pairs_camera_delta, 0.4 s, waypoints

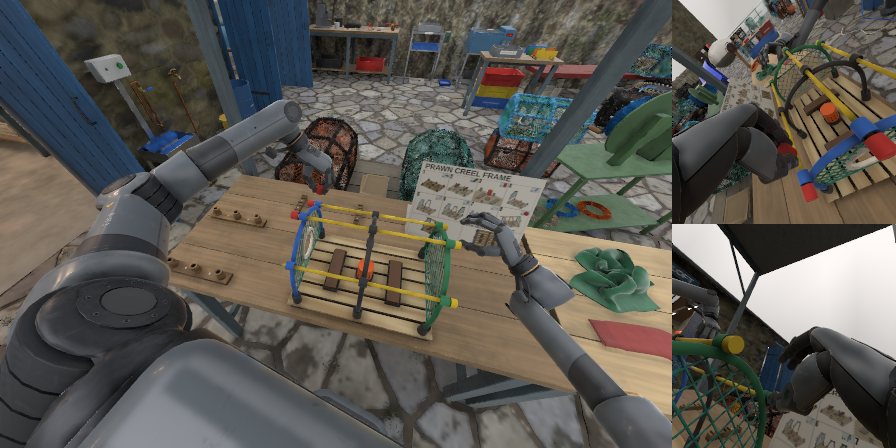R 368 24 635, -67 -21 71, -4 -95 -32, 47, tips 16 15 123, 26 79 125, 6 79 125, -15 79 121. L -50 -112 699, -1 67 74, -99 -13 10, 11, tips 22 -32 123, 25 -61 125, 6 -57 124, -13 -53 121. Base. Camera 739, 0 -67 -74

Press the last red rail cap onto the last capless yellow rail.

R: position x=+1 y=+0 z=+2 rotation rx=-0.5 ry=+0.3 rz=-0.3 grip=+1 thumb thumb_x=+0 thumb_y=-1 thumb_z=+0 index index_x=+0 index_y=+0 index_z=+0 middle middle_x=+0 middle_y=+0 middle_z=+0 ring ring_x=+0 ring_y=+0 ring_z=+0 | L: position x=+1 y=-1 z=+2 rotation rx=+0.4 ry=+0.0 rz=-0.5 grip=-11 thumb thumb_x=+1 thumb_y=-43 thumb_z=-24 index index_x=-3 index_y=+33 index_z=-17 middle middle_x=+0 middle_y=+15 middle_z=-9 ring ring_x=+0 ring_y=+0 ring_z=+0 | base forward=+1 left=+0 turn_left=-0.1
